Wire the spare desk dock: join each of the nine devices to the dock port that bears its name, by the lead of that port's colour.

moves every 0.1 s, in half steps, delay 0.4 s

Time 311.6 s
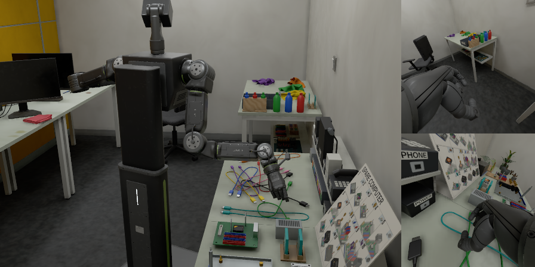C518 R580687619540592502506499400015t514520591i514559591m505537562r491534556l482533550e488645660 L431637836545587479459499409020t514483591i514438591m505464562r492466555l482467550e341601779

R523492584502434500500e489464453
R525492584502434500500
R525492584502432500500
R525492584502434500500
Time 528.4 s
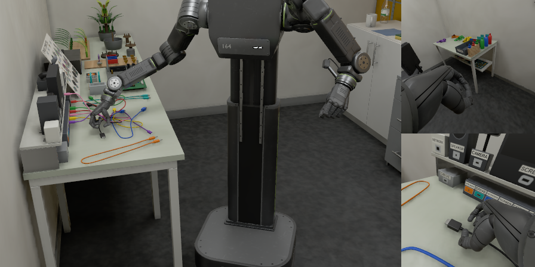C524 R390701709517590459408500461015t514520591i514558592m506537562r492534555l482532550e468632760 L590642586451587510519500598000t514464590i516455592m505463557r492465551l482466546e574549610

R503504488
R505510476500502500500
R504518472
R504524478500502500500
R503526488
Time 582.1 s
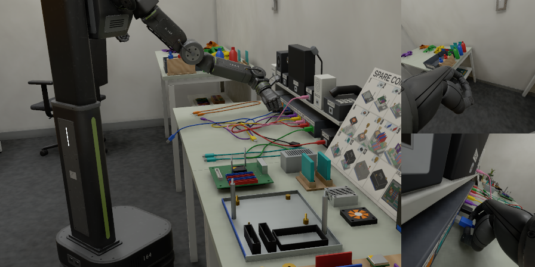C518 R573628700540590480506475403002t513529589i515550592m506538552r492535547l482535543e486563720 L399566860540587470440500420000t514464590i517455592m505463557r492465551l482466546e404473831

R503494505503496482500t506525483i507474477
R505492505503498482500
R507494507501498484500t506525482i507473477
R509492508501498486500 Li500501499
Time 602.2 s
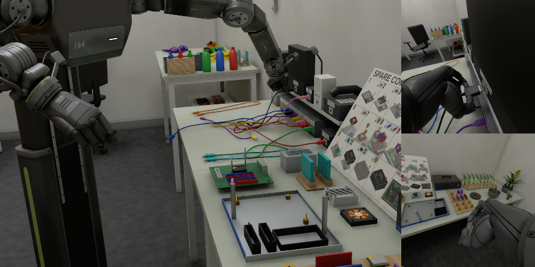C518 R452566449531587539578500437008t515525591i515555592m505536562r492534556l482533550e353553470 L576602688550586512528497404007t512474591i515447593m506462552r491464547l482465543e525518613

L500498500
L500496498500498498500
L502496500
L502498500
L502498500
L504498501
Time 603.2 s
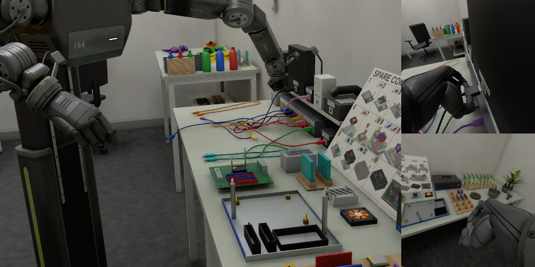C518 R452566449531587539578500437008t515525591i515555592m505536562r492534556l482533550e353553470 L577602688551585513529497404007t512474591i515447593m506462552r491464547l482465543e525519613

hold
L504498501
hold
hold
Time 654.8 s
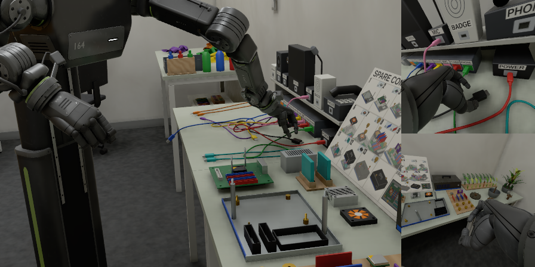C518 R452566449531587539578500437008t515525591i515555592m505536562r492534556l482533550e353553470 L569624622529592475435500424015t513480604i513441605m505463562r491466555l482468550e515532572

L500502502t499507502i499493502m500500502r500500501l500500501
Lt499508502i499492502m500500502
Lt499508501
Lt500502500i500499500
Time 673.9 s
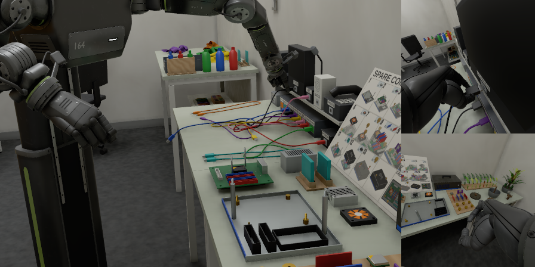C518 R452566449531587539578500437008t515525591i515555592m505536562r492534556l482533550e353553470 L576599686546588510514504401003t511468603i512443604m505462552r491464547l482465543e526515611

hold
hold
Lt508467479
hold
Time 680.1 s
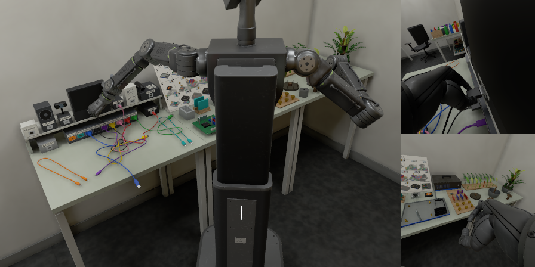C532 R625664618451587510521500598008t515525591i515555592m505536562r492534556l482533550e651652520 L355698620472589536574496568007t513475605i513449605m505462552r491464547l482465543e443613607

hold
hold
hold
hold
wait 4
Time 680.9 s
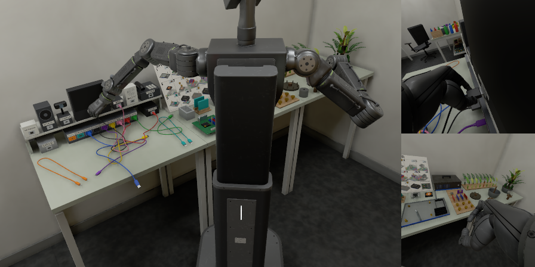C532 R625664618451587510521500598008t515525591i515555592m505536562r492534556l482533550e651652520 L355698620472589536574496568007t513476605i513449605m505462552r491464547l482465543e443613607

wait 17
Lt504465482i507533481
hold
hold
hold
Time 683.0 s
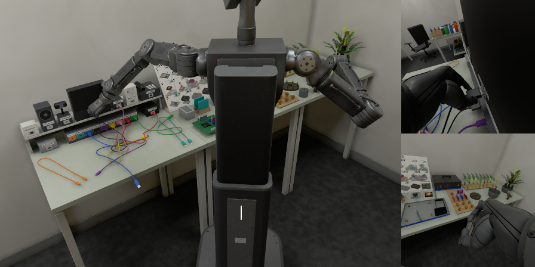C532 R625664618451587510521500598008t515525591i515555592m505536562r492534556l482533550e651652520 L355698620472589536574496568007t514476605i513449605m505462552r491464547l482465543e443613607

Lt504467483
hold
hold
hold
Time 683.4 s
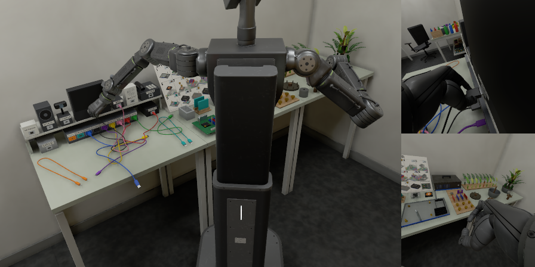C532 R624664618451587510521500598008t515525591i515555592m505536562r492534556l482533550e651652520 L355698620472589536574496568006t513475604i513448605m505462552r491464547l482465543e443613607

hold
hold
hold
hold
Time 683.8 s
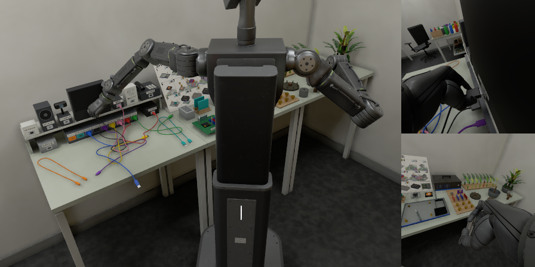C532 R624664618451587510521500598008t515525591i515555592m505536562r492534556l482533550e651652520 L355698620472589536574496568006t512474604i513448605m505462552r491464547l482465543e443613607

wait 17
L499498502505500504500
L499498502509500507500
L499498502513500510500
L499498502510500510500
L498498503508500509500
L495498506t508467484
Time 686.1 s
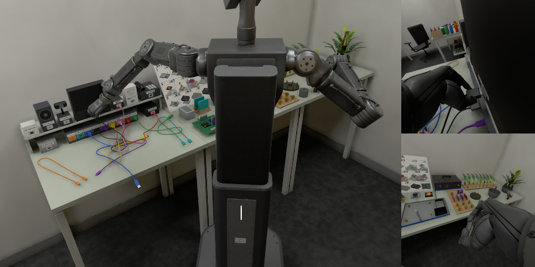C532 R624664618451587510521500598008t515525591i515555592m505536562r492534556l482533550e651652520 L355698620469587539574496567006t511474604i513448605m505462552r491464547l482465543e443614607

L496500505505500504500
Lt511468484
hold
hold
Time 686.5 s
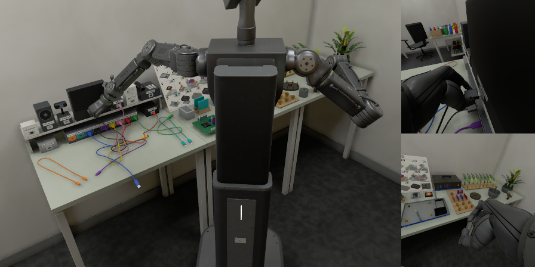C532 R624664618451587510521500598008t515525591i515555592m505536562r492534556l482533550e651652520 L354698621465583543574496567005t508474604i513448606m505462552r491464547l482465543e445615608

hold
hold
Lt512467484i507534480
hold
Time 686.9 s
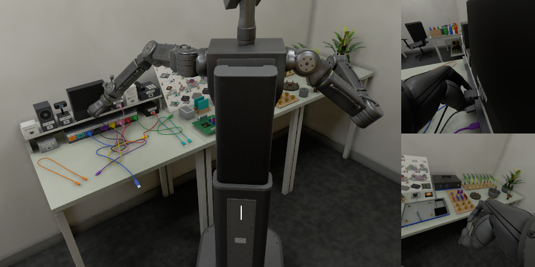C532 R624665618451587510521500598008t515525591i515555592m505536562r492534556l482533550e651652520 L354698621465583544574496567006t508474604i513448606m505462552r491464547l482465543e445616608

hold
hold
L498498503
hold
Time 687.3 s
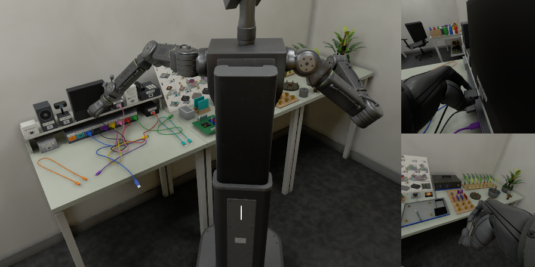C532 R625664617451587510521500598008t515525591i515555592m505536562r492534556l482533550e651652520 L354698621465583543574496567006t509474604i513448605m505462552r491464547l482465543e445616608

Lt512467483i508534481
hold
hold
hold
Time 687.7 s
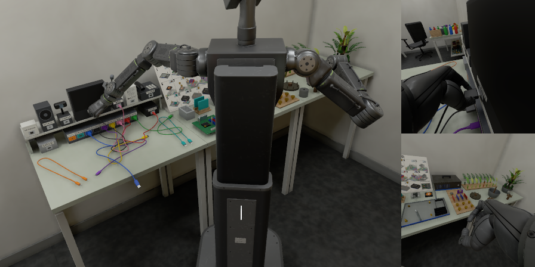C532 R625665618451587510521500598008t515525591i515555592m505536562r492534556l482533550e651652520 L354698621465583543574496567006t510474604i513448605m505462552r491464547l482465543e445616608

hold
hold
hold
hold
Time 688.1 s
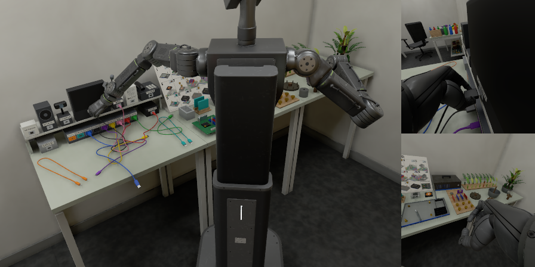C532 R625665618451586510521500598008t515525591i515555592m505536562r492534556l482533550e651652520 L354698621465583543574496567006t510474604i513449606m505462552r491464547l482465543e445616608

hold
hold
Lt512466483i508533481
hold
hold
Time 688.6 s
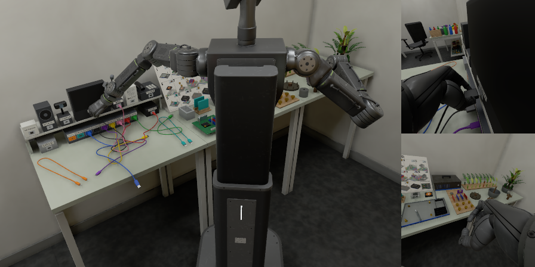C532 R625665618451586510521500598008t515525591i515555592m505536562r492534556l482533550e651652520 L354698621465583544574496567006t510474604i513449606m505462552r491464547l482465543e445616608

hold
hold
hold
hold
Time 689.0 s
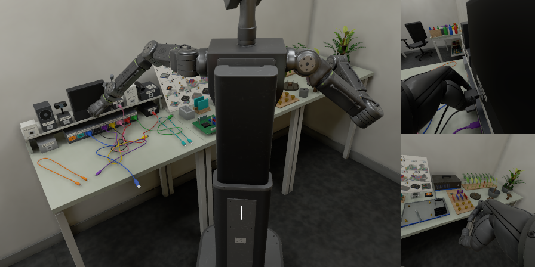C532 R625665618451586510521500598008t515525591i515555592m505536562r492534556l482533550e651652520 L354698621465583544574496567006t511474604i513449606m505462552r491464547l482465543e445616608

hold
hold
hold
Lt513466483
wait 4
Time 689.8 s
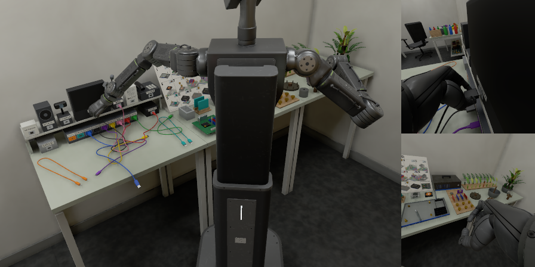C532 R625665618451586510521500598008t515525591i515555592m505536562r492534556l482533550e651652520 L354698621465583544574496567006t511474604i513449606m505462552r491464547l482465543e445616608

L503498490
L514494478t508466482i508532482
L530476462
L549458454498500499500t499467483
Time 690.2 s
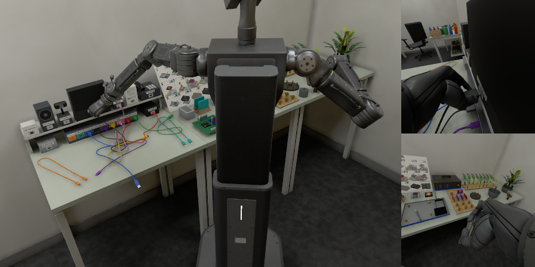C532 R625665617451586510521500598008t515525591i515555592m505536562r492534556l482533550e651652520 L354697621465583544574496567007t515475605i513449605m505462552r491464547l482465543e445616608

L580448463496508499500t491472486i508532481
L609450481494518498500t487475489
L626456502491526498500e575426531
L633466515491530498500t485474488i507533480
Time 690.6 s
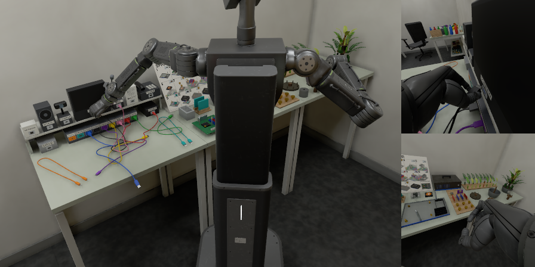C532 R624664618451587510521500598008t515525591i515555592m505536562r492534556l482533550e651652520 L357695617465583544574496567001t530470602i513450605m505462552r491464547l482465543e448609611

L631482531491536498500
L626498543491542498500t484473487
L617520558491550498500
L607538571494554498500t487470485i507534479
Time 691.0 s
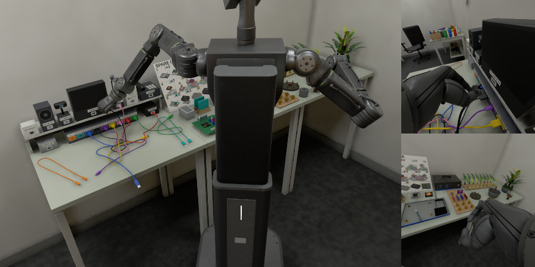C532 R624665618451587510521500598008t515525591i515555592m505536562r492534556l482533550e651652520 L376687615470585544581498559001t529470602i513450605m505462552r491464547l482465543e461595616

L596552575496554499500e554534512
L585560574497552498500t500467484e544542509
L566570565497544498500t509467484e528556507
L550580557497534498500t518468485i506531480e520568503
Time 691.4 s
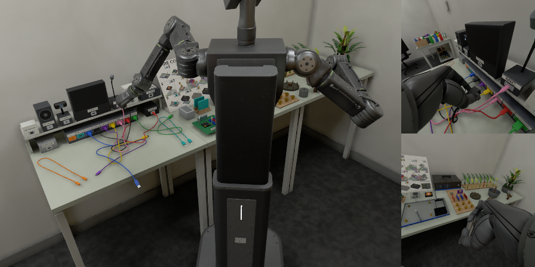C532 R625665618451587510521500598008t515525591i515555592m505536562r492534556l482533550e651652520 L399688624483587546594500535006t517475605i513449605m505462552r491464547l482465543e476595620

L533590546498524499500e508582499
L523594538498520499500t525469486i505527482
L515586532500516500500
L513578525500512500500t526467485i505527483
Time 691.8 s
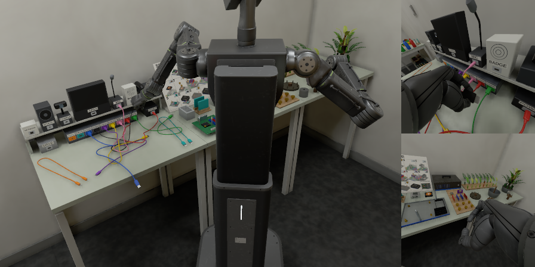C532 R625664618451587510521500598008t515525591i515555592m505536562r492534556l482533550e651652520 L414699637497588547600500506001t496472601i515455604m505462552r491464547l482465543e482604622

L508562516500508500500t526466484
L504548508
L500538503
L500532500t504463481i507529483
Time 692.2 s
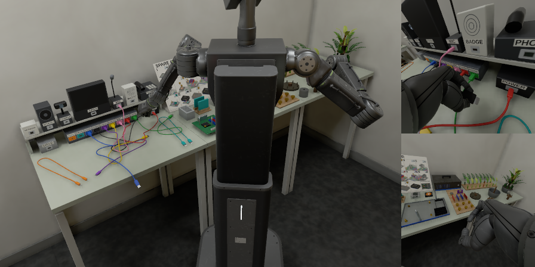C532 R625665618451587510521500598008t515525591i515555592m505536562r492534556l482533550e651652520 L418715644503589546600500493003t499474602i515454604m505462552r491464547l482465543e484620620

L500520500t494466483i507529482
Lt489470486i507530481
Lt488471486
hold
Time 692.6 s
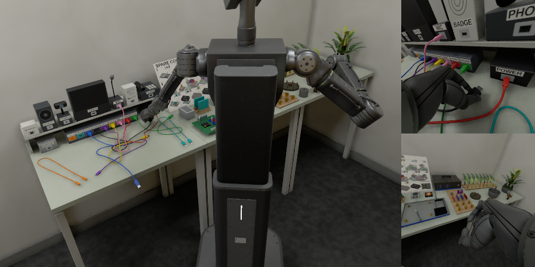C532 R625665618451587510521500598008t515525591i515555592m505536562r492534556l482533550e651652520 L419725646504589546600500491002t529472603i513452605m505462552r491464547l482465543e484628618

Lt487470486i507532480
hold
hold
hold
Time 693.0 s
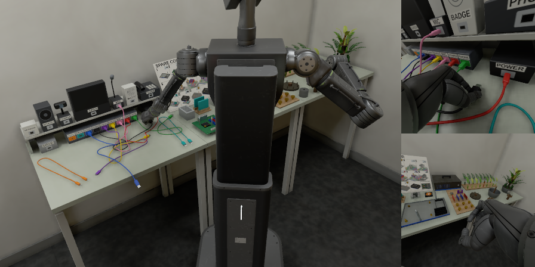C532 R625665618451587510521500598008t515525591i515555592m505536562r492534556l482533550e651652520 L419726646504589546600500491003t527472603i513450605m505462552r491464547l482465543e484629618

L498500499
hold
hold
L498498499t505466484
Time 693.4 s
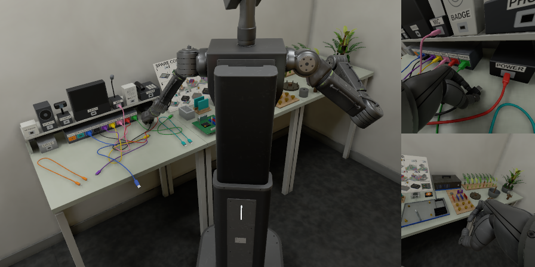C532 R625665618451587510521500598008t515525591i515555592m505536562r492534556l482533550e651652520 L419726646504589546600500491007t516476605i513450605m505462552r491464547l482465543e484629618

hold
Lt511466484
hold
Lt506482494i503518492
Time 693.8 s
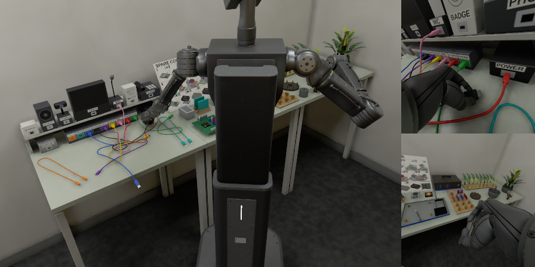C532 R625665618451587510521500598008t515525591i515555592m505536562r492534556l482533550e651652520 L419726646504589546600500491006t507475604i514450605m505462552r491464547l482465543e484629618

Lt499500500i500501500
Lt499501500i499499500
Lt500501500i497498500
Lt500501500i499498500
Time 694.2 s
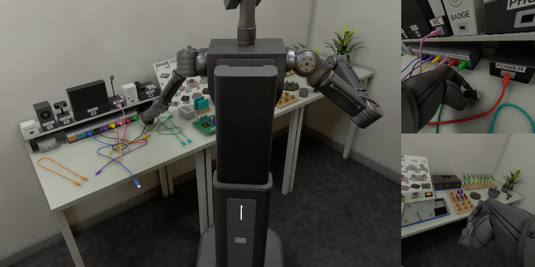C532 R625665618451587510521500598008t515525591i515555592m505536562r492534556l482533550e651652520 L419726646504589546600500491006t507475604i514450605m505462552r491464547l482465543e484629618

Lt500502499i499498499
Lt503507499i499492499m500501504r500500502l500500502
Lt505505500i499492500m500502506r500501503l500501503
Li499494500m500501507r500502506l500501505
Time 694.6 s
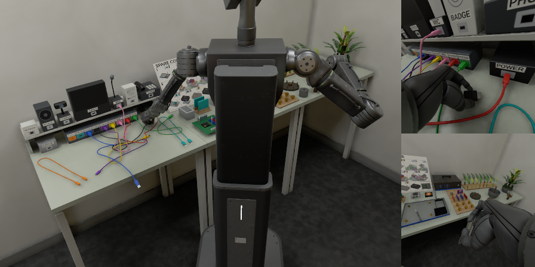C532 R625665618451587510521500598008t515525591i515555592m505536562r492534556l482533550e651652520 L419726646504589546600500491010t506478604i514447606m505462552r491464547l482465543e484629618

Lt504500500m500500505
Lt502499500m500499504r500500503
Lm500500502r500500502l500500501
Lm500500502l500500501
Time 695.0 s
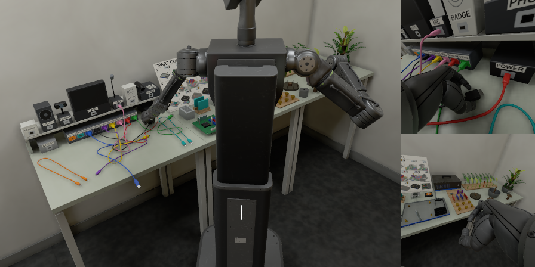C532 R625665618451587510521500598008t515525591i515555592m505536562r492534556l482533550e651652520 L419726646504589546600500491018t509483604i513440605m505464557r491465550l482466545e484629618

Lr500500502
L498494496497502500500t501500500l501500501e493490502
L498482496492506501500
L497470490486510502500
L495462483483516502500l500501501
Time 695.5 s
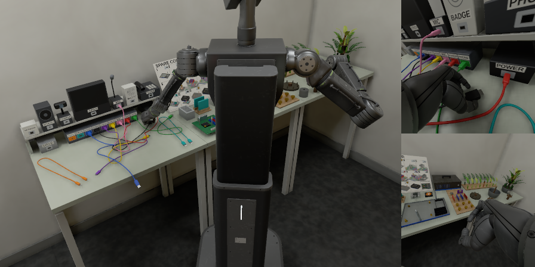C532 R625665618451587510521500598008t515525591i515555592m505536562r492534556l482533550e651652520 L419726646504589546600500491018t512482604i513439605m505464562r491466555l481466549e484629618

L493462479482518504500
L494468482483516502500
L495480486488512503500
hold
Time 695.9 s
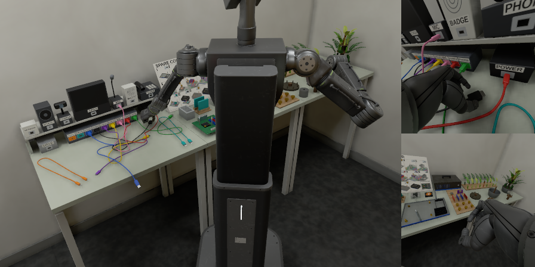C532 R625665618451587510521500598008t515525591i515555592m505536562r492534556l482533550e651652520 L419722645506592539599500485018t513482604i513439605m505464562r491466556l482467550e483623619

L498496496497502500500
hold
hold
hold
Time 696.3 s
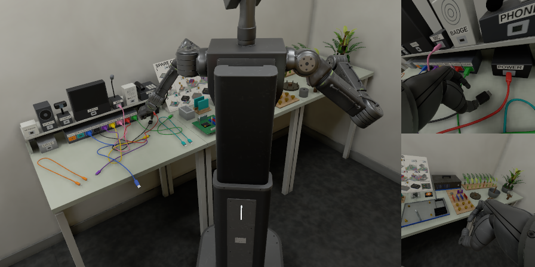C532 R625665618451587510521500598008t515525591i515555592m505536562r492534556l482533550e651652520 L418718642507595531597500477018t513482604i513439605m505464562r491466556l482467550e482619620

Li500499501m500500501
Lt500506502i501492502m499499510
Lt500516501i503483501m499488529
Lt500524500i506477499m498469539
Lt500522498i505481498m500451531
Li504489498m501461514
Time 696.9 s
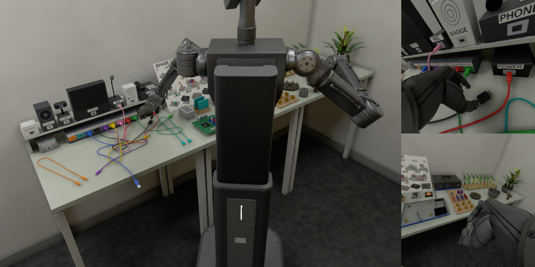C532 R625665618451587510521500598008t515525591i515555592m505536562r492534556l482533550e651652520 L418718642507595530597500477019t513483604i513438606m505464563r491466556l482467550e482618620

Lm502474502
Lm501490499
hold
hold
